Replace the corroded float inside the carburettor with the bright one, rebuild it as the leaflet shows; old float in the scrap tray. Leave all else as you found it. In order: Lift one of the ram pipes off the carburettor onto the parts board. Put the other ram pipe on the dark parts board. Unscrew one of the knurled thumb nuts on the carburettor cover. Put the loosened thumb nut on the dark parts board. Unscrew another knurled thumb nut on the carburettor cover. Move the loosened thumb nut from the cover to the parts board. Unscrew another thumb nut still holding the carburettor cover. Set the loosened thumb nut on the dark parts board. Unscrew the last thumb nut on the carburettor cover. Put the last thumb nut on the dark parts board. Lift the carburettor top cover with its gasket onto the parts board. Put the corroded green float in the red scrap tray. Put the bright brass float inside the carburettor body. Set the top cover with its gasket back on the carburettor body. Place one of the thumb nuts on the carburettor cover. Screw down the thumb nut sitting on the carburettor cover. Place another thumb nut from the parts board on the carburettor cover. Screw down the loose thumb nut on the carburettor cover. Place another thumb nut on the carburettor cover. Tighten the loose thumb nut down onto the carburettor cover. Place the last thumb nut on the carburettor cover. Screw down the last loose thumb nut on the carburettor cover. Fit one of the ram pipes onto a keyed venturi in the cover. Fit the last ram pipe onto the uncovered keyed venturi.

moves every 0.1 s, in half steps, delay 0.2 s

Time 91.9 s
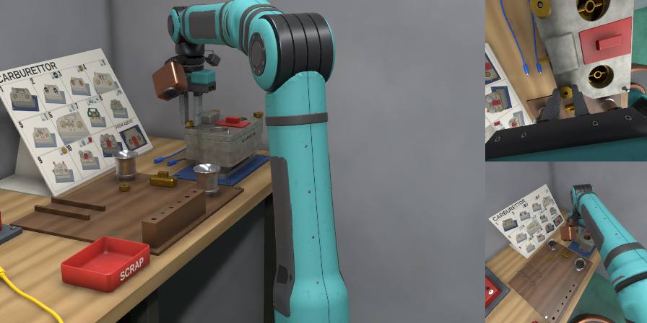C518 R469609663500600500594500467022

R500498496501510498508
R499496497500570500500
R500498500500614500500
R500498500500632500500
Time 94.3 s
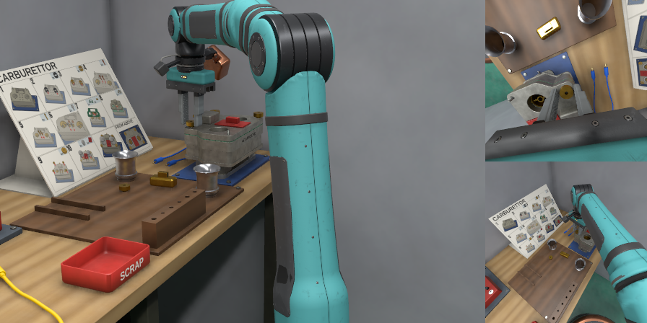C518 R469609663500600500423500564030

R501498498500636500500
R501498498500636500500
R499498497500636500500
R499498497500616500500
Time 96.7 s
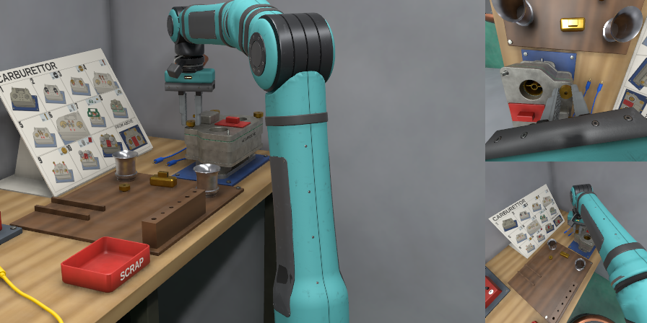C518 R469609664500600500400500501022

R500496496500362500500
R500496496500364500500
R500496496500364500500
R500496496500364500500
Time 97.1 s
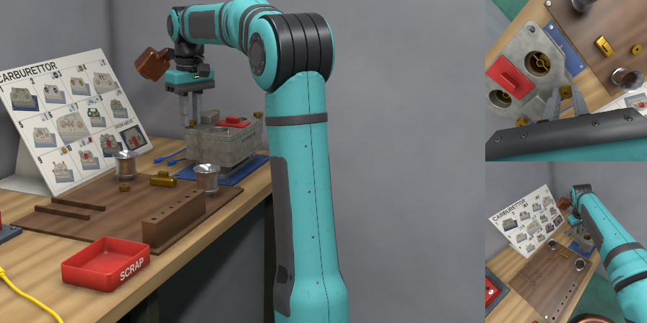C518 R469609664500600500430500429022

R502496496498364499500
R502496496498364499500
R502496496498364499500
R502496496500364500500
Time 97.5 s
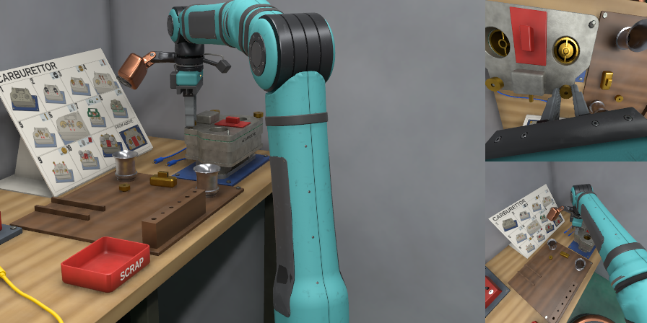C518 R469609663500600500503500400022

R502496496500364500500
R502496496501362498500
R499496497501362498500
R499496497501364498500
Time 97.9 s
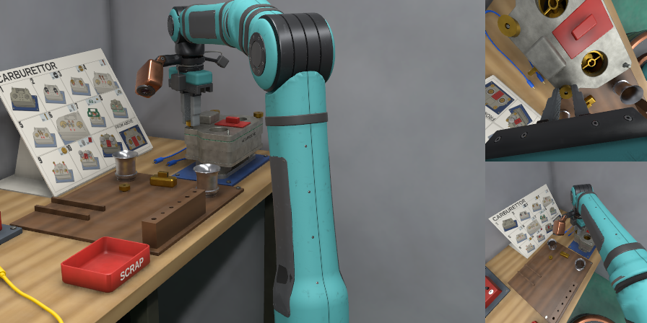C518 R469609663499600500574501432022

R499496497499396497500
R501496498501442498510
R501496498501510498508
R501496498500570500500
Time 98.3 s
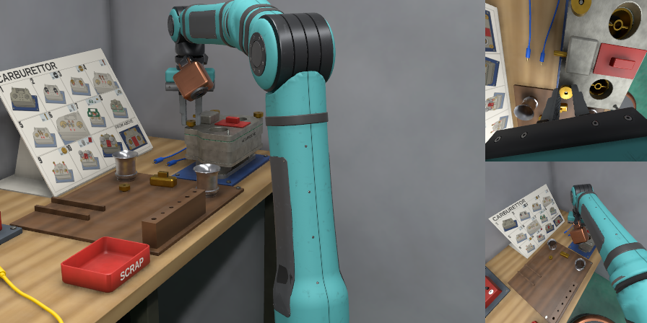C518 R469609663500600500600500503022

R499498497500614500500
R499498497500632500500
R499498497500636500500
R501498498500636500500
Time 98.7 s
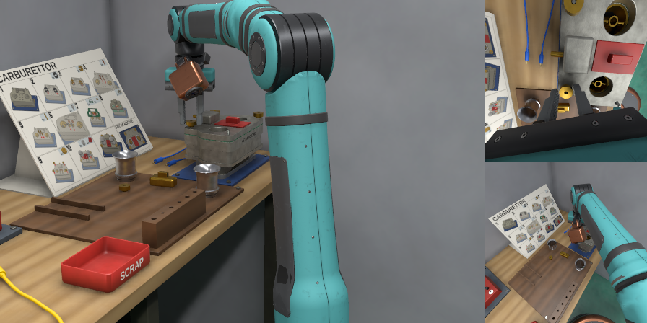C518 R469609663500600500598500480030

R501498498500638500500
R501498498502638501500
R502496496502636501500
R502496496502636501500
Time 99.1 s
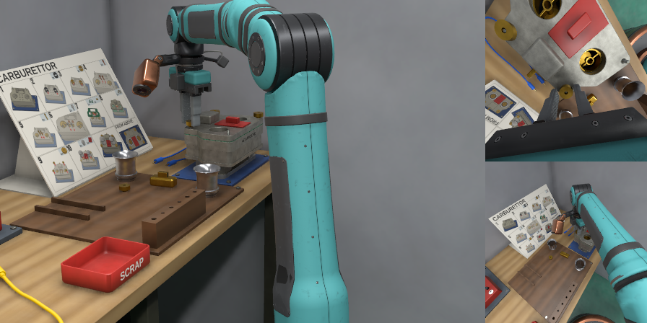C518 R469609663501600500553499415030

R502496496502636501500
R499498497502636501500
R499498497502636501500
R499498497500636500500
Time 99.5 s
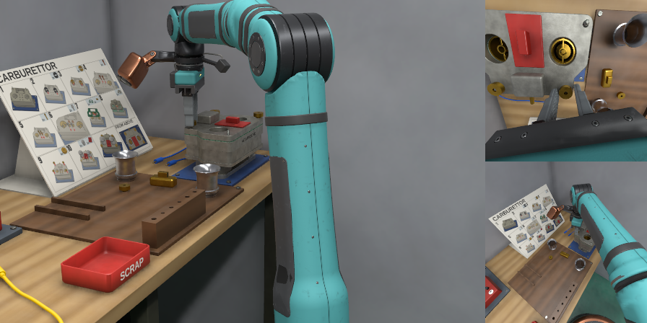C518 R469609663500600500476500403030

R501498498500636500500
R501498498500636500500
R501498498503636499500
R499496497503638499500
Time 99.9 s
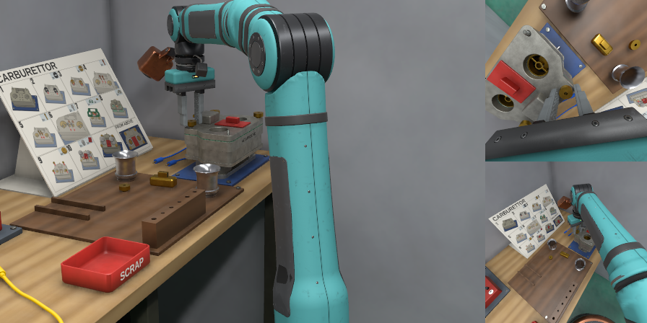C518 R469609663500600499413500450030

R499496497501638498500
R499498497500636500500
R501498498500636500500
R501498498500636500500
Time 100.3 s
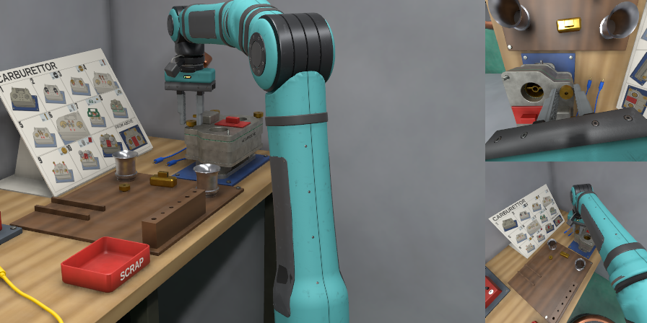C518 R469609663500600500404500528030

R501496498500636500500
R499498497500636500500
R499498497501636498500
R499498497498636499500
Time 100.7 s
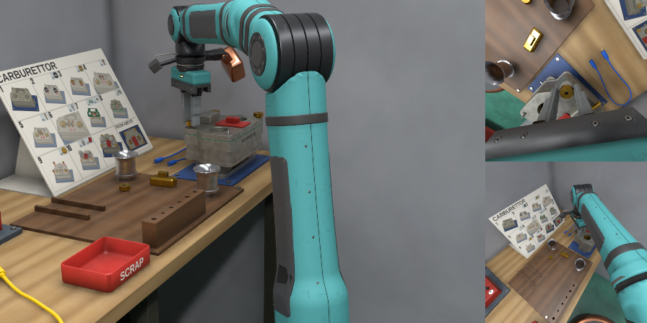C518 R469609663500600500454500589030

R501498498498636499500
R501498498500616500500
R501498498500574500500
R499496497500534500500
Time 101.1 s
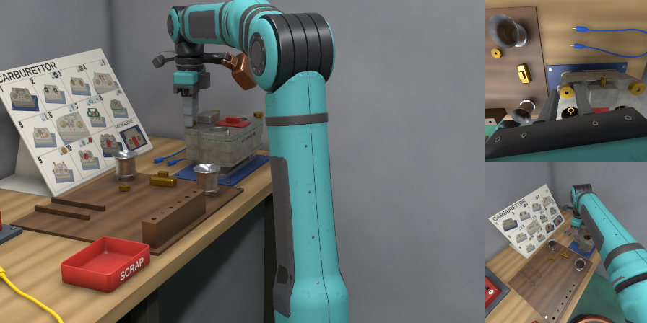C518 R469609663500600500532500595030

hold
hold
hold
R501498498500454500470
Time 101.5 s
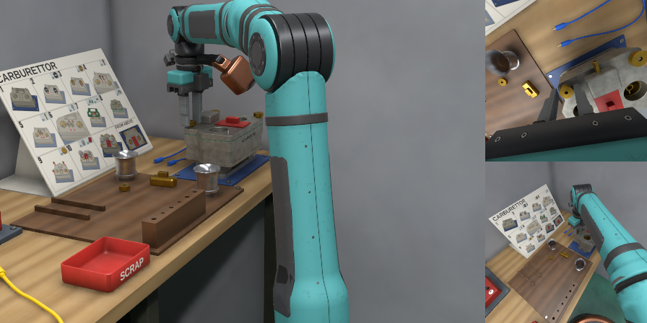C518 R469609663500600500561500579030

R501498498500410500500
R501498498500374500500
R499498497500364500500
R499498497500362500500
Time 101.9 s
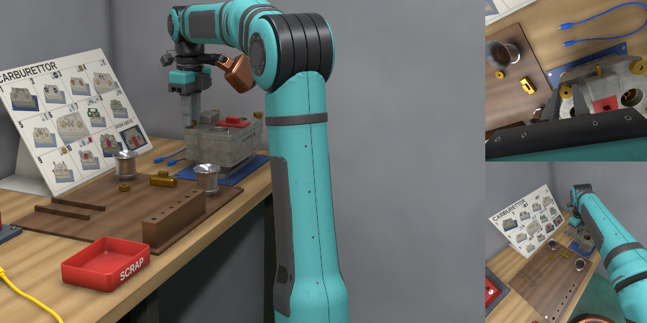C518 R469609663500600500544500590022

R499498497500362500500
R499498497500364500500
R500498496500364500500
R500498496500364500500
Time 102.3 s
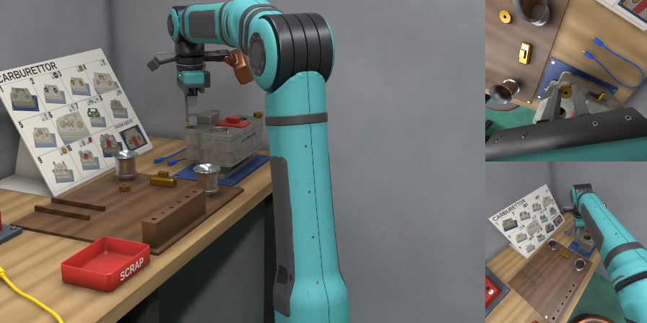C518 R469609664500600500466500594022

R500498496500364500500
R500498496500364500500
R500498496500364500500
R500498496500364500500
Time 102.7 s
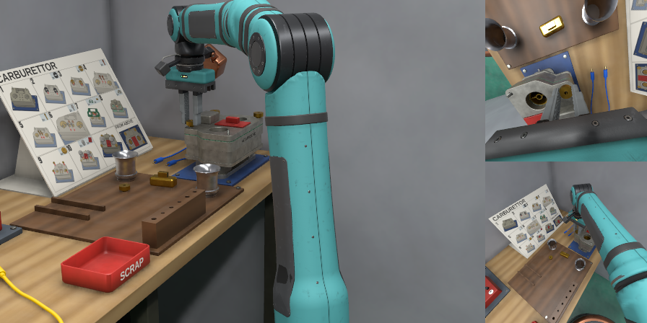C518 R469609664500600500409500540022

R500498496500364500500
R500498496500364500500
R500498496500362500500
R500498496500362500500
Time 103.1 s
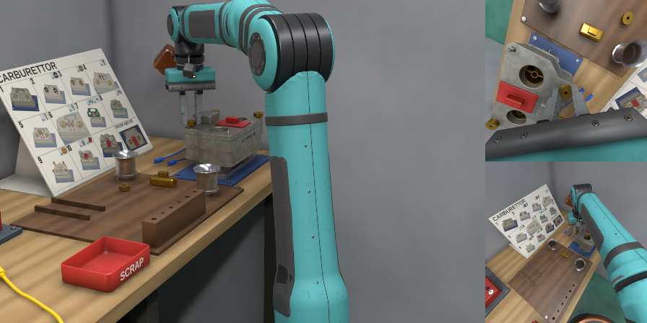C518 R469609664500600500407500462022

R500498496500362500500
R502498496500364500500
R502498496500364500500
R502498496500364500500
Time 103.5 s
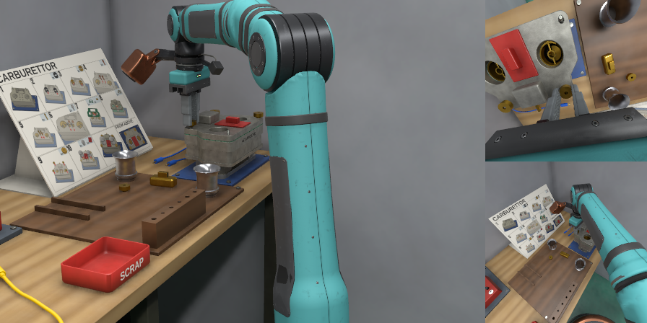C518 R469609664500600500464500407022

R502498496500364500500
R502498496500364500500
R502498496500364500500
R501498498501364498500
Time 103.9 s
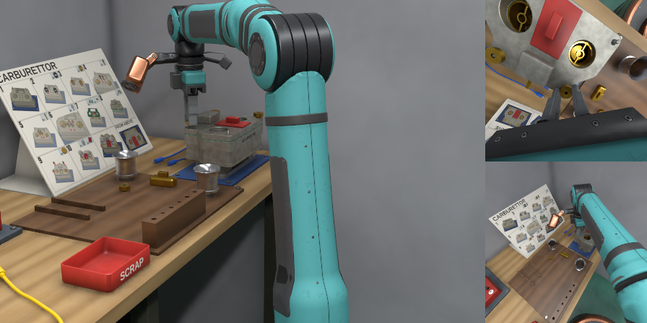C518 R469609663500600500542500409022

R501498498501364498500
R501498498501364498500
R501498498500394500500
R501498498500440500510
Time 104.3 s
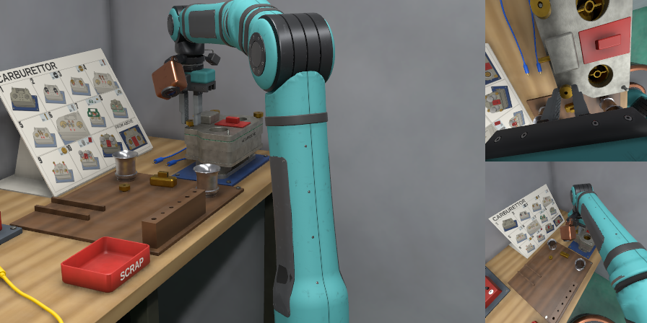C518 R469609663500600500594500467022

R501498498501510498508
R499498497501572498500
R499496497500616500500
R499496497500634500500
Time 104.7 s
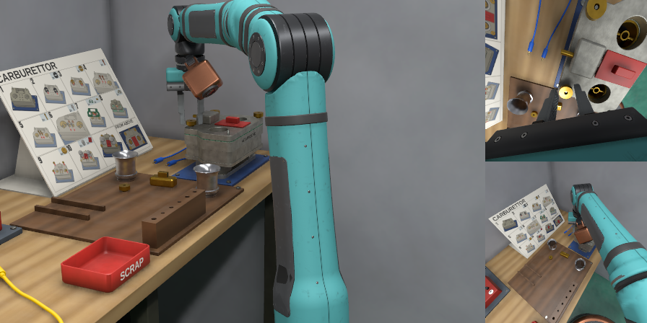C518 R469609663500600500600500510030

R501496498502638501500
R501498498502638501500
R502498496502638501500
R502498496500640500500
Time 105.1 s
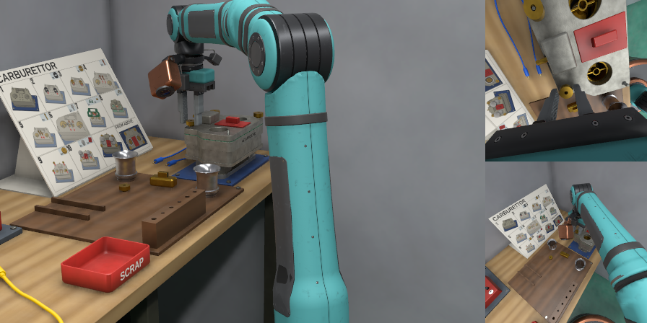C518 R469609663501600500582499442030

R501498498500640500500
R499498497502638501500
R499498497502638501500
R500496496502638501500
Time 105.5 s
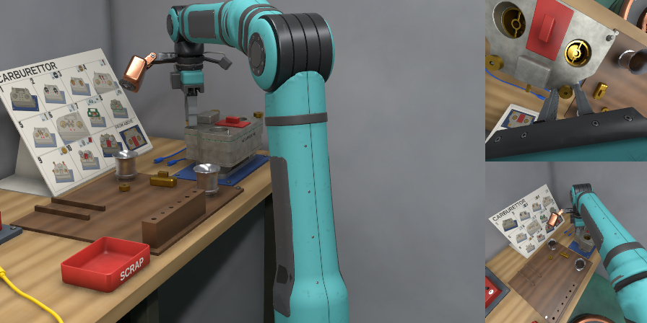C518 R469609663501600499513499401030

R501496498502638501500
R501498498502638501500
R501498498502638501500
R499498497500638500500
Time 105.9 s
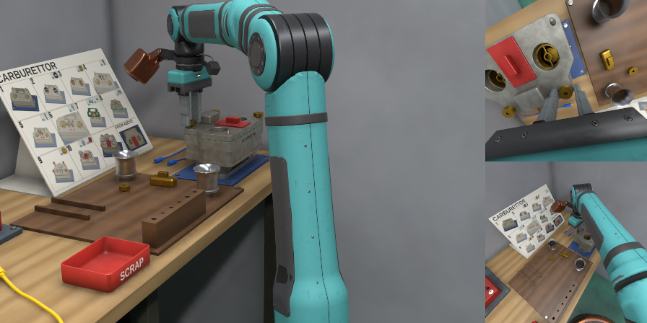C518 R469609663500600500437500422030

R499496497500638500500
R499496497501638498500
R501498498501638498500
R501498498501638498500
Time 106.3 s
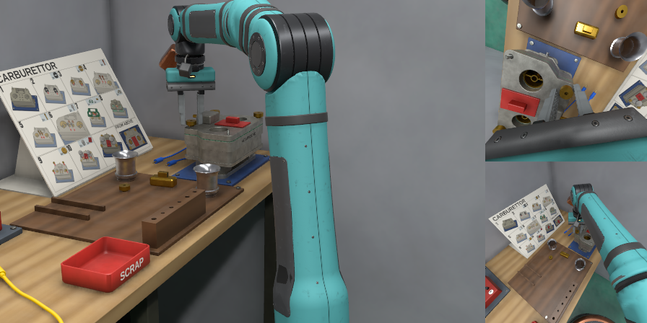C518 R469609663500600500400499492030

R501498498500638500500
R499498497500638500500
R499496497500638500500
R499498497501610498500
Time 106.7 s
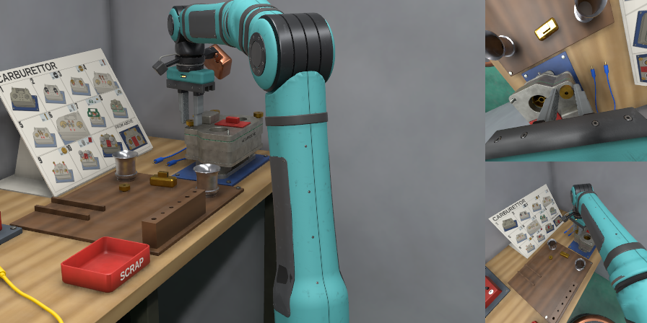C518 R469609663500600500426500567030

R501498498501566498500
R501498498
hold
hold
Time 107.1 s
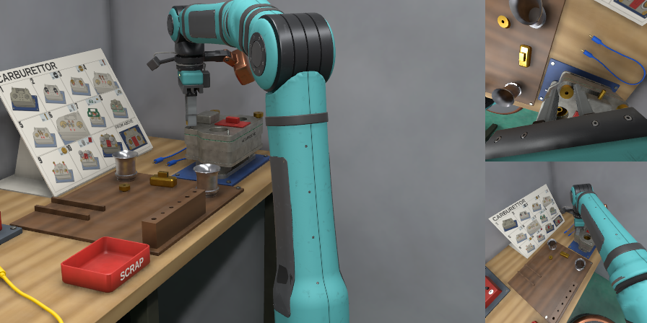C518 R469609663500600500484500599030

R499498497500492500470
R499498497500454500500
R499496497500408500500
R500496496500374500500
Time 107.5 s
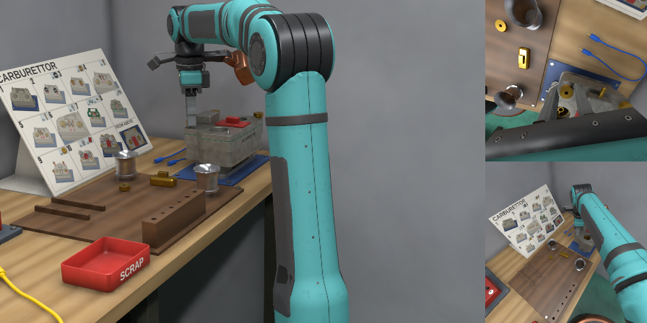C518 R469609663500600500486500599026

R500496496498360499500
R500496496498356499500
R500496496498356499500
R500496496500356500500
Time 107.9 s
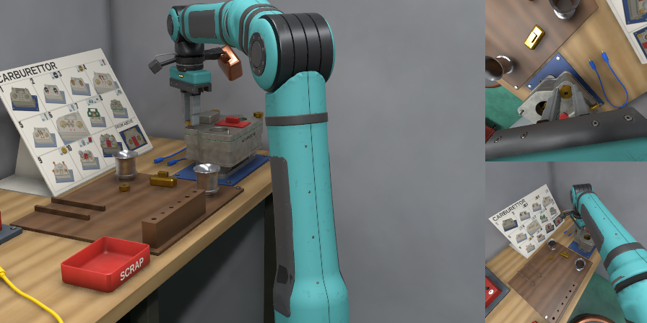C518 R469609663500600500432500573022

R500496496500358500500
R500496496500356500500
R500496496498356499500
R500496496498356499500
